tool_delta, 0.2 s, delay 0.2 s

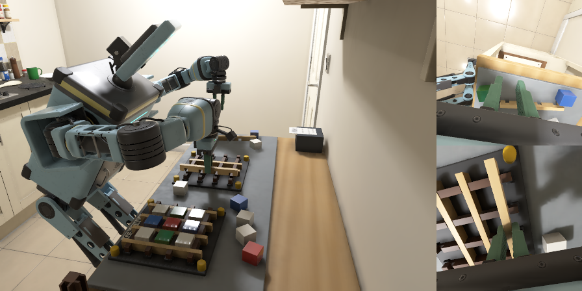R -34 479 923, 1 100 1, -21 1 -98, 11. L 1 414 1440, -2 100 1, 98 2 -21, 24. Base. Camera 1406, 0 39 92, 100 0 0

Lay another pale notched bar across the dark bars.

R501500504500500500489 L500500500500500500500 B500500500
